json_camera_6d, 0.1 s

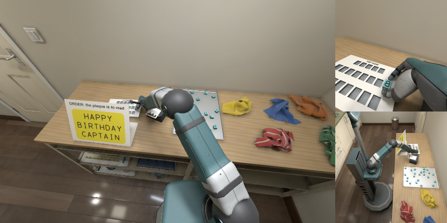R -218 -35 955, -54 50 67, 9 -76 64, 16, tips 16 25 123, 16 66 125, 7 45 64. Base. Camera 747, 0 -64 -77
{"arm": {"position": [-0.218, -0.035, 0.955], "rotation": [-0.837, -0.409, -0.364, 0.093, -0.761, 0.642], "gripper": 0.016, "thumb": [0.016, 0.025, 0.123], "index": [0.016, 0.066, 0.125], "middle": [0.007, 0.045, 0.064]}, "base": [0.000, 0.000, 0.000]}

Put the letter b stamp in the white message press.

{"arm": {"position": [-0.218, -0.040, 0.949], "rotation": [-0.836, -0.409, -0.365, 0.091, -0.760, 0.644], "gripper": 0.017, "thumb": [0.015, 0.025, 0.123], "index": [0.016, 0.067, 0.125], "middle": [0.007, 0.045, 0.064]}, "base": [0.000, 0.000, 0.000]}
